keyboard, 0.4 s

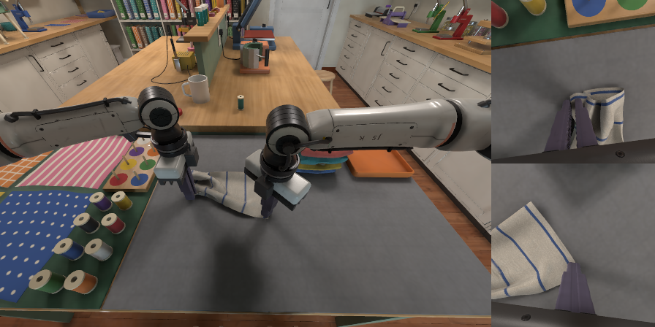R 54 423 240, -3 100 4, 71 5 -71, 0. L -154 422 297, 0 100 0, 0 0 100, 8. Base. Head 0 46. Camera 1257, 0 72 70, 100 0 0

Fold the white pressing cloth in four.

L> r1 w4 x8
